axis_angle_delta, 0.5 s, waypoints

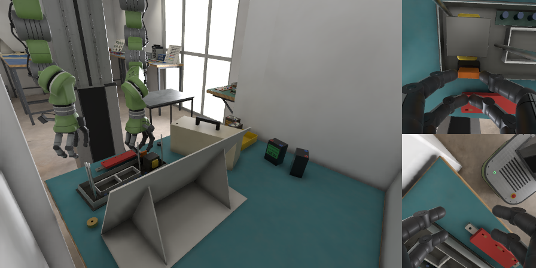R 331 -218 91, -1 0 -100, -75 66 0, 60, tips 18 -37 138, 18 38 138, -18 38 139, -18 -38 139. L 425 -12 59, 0 0 -100, 8 -100 0, 28, tips 18 21 146, 18 -23 146, -18 -7 142, -18 7 142. Base. Camera 1060 -357 494, -59 67 -45, 72 69 7

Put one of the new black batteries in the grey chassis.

right position: 0.0 0.0 0.0; gripper: 5.9; thumb: 0.0 0.1 0.0; index: 0.0 -0.1 0.0; middle: 0.0 0.0 0.0; ring: 0.0 0.0 0.0
left position: -0.1 3.3 8.2; rotation: -0.84 -0.45 0.32 0.1; gripper: 7.5; thumb: 0.0 2.7 0.1; index: 0.0 -2.5 0.1; middle: 0.0 -3.7 0.5; ring: 0.0 3.7 0.5
base: 0.0 0.0 0.0
